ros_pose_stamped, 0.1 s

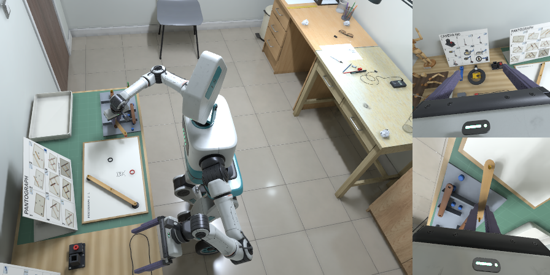R 498 -370 78, 17 -31 -94, 87 49 0, 19. L 381 503 377, 83 1 -56, 3 -100 4, 128. Base. Camera 299 891 1510, -17 -60 -78, -98 17 8
right_pose: {position: {x: 0.4982, y: -0.3702, z: 0.0776}, orientation: {x: 0.499, y: 0.849, z: -0.091, w: 0.152}}
right_gripper: {position: 0.0188}
left_pose: {position: {x: 0.3812, y: 0.5029, z: 0.3774}, orientation: {x: 0.883, y: 0.025, z: 0.468, w: 0.010}}
left_gripper: {position: 0.1280}
base: {forward: 0.0000, left: 0.0000, turn_left: 0.000}

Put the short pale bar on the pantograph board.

right_pose: {position: {x: 0.5006, y: -0.3143, z: 0.0754}, orientation: {x: 0.461, y: 0.869, z: -0.084, w: 0.156}}
right_gripper: {position: 0.0000}
left_pose: {position: {x: 0.3812, y: 0.5030, z: 0.3773}, orientation: {x: 0.883, y: 0.024, z: 0.468, w: 0.011}}
